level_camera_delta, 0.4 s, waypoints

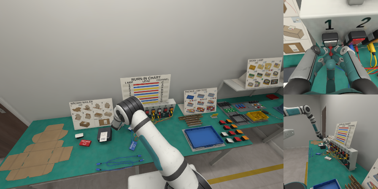R -199 863 647, -4 69 72, 63 58 -52, 17, tips 0 -17 147, 16 -5 147, 5 10 143, 12 -17 93, -10 2 143. Base. Camera 1009, 0 64 77, 100 0 0

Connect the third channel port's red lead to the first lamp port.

R501504495501500500485t500500500i501500500m493488492r501499500l513502491 B501500499
